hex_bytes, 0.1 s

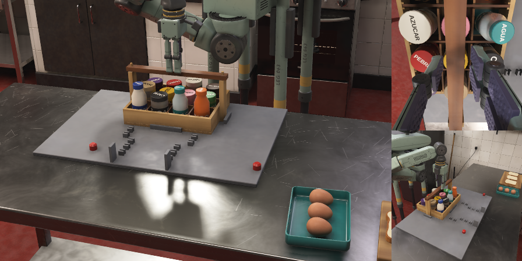R -80 677 1709, 0 100 0, -31 0 -95, 34. Base. Camera 1738, -1 47 88, 100 3 0

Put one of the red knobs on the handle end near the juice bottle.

8948757CB800800800B18800800800
